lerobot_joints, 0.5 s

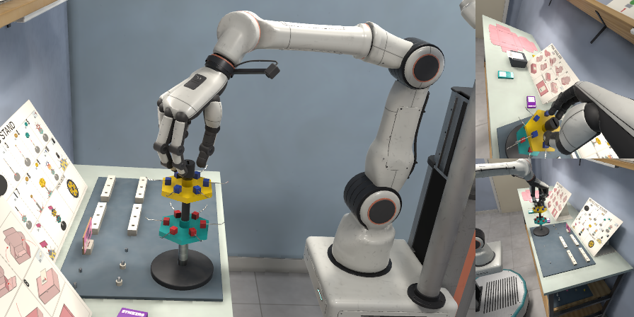R joints -5 -12 101 4 71 -59, 528 141 284, 1 1 -100, 77 63 1, 38, tips 22 37 177, 34 96 178, 9 96 178, -14 57 94, -30 55 85. Torso joints 334. Base. Camera 543 1111 721, -11 -91 -40, -99 8 9
{"j1.pos": -5.5, "j2.pos": -11.6, "j3.pos": 100.8, "j4.pos": 3.9, "j5.pos": 70.7, "j6.pos": -59.3, "grip.pos": 28, "thumb_x.pos": 21.6, "thumb_y.pos": 36.6, "thumb_z.pos": 177.0, "index_x.pos": 33.7, "index_y.pos": 96.1, "index_z.pos": 178.3, "middle_x.pos": 8.6, "middle_y.pos": 96.4, "middle_z.pos": 177.8, "ring_x.pos": -14.0, "ring_y.pos": 56.9, "ring_z.pos": 93.8, "little_x.pos": -30.2, "little_y.pos": 55.5, "little_z.pos": 84.7, "t1.pos": 333.9, "forward.pos": 0.0, "left.pos": 0.0, "turn_left.pos": 0.0}

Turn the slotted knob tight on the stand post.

{"j1.pos": 0.4, "j2.pos": 3.0, "j3.pos": 86.0, "j4.pos": 5.7, "j5.pos": 102.9, "j6.pos": -112.8, "grip.pos": 29, "thumb_x.pos": 21.7, "thumb_y.pos": 36.5, "thumb_z.pos": 177.0, "index_x.pos": 33.6, "index_y.pos": 96.6, "index_z.pos": 178.4, "middle_x.pos": 8.6, "middle_y.pos": 97.1, "middle_z.pos": 177.7, "ring_x.pos": -14.1, "ring_y.pos": 56.9, "ring_z.pos": 93.9, "little_x.pos": -29.9, "little_y.pos": 55.0, "little_z.pos": 84.3, "t1.pos": 333.9, "forward.pos": 0.0, "left.pos": 0.1, "turn_left.pos": 0.0}
